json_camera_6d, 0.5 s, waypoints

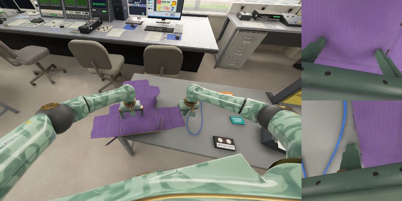R 223 86 707, 1 61 79, -99 12 -8, 0. L -116 97 695, 1 66 75, -99 10 -7, 109. Base. Head -11 53. Camera 626, 0 -61 -79
{"right": {"position": [0.223, 0.086, 0.707], "rotation": [0.142, 0.781, -0.608, -0.990, 0.117, -0.080], "gripper": 0.000}, "left": {"position": [-0.116, 0.097, 0.695], "rotation": [0.120, 0.744, -0.657, -0.993, 0.095, -0.074], "gripper": 0.109}, "base": [0.000, 0.000, 0.000], "head": [-0.200, 0.920]}

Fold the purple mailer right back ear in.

{"right": {"position": [0.207, 0.088, 0.708], "rotation": [0.143, 0.779, -0.611, -0.990, 0.116, -0.085], "gripper": 0.000}, "left": {"position": [-0.117, 0.107, 0.702], "rotation": [0.115, 0.735, -0.669, -0.993, 0.084, -0.078], "gripper": 0.110}, "base": [0.000, 0.000, 0.000], "head": [-0.200, 0.920]}
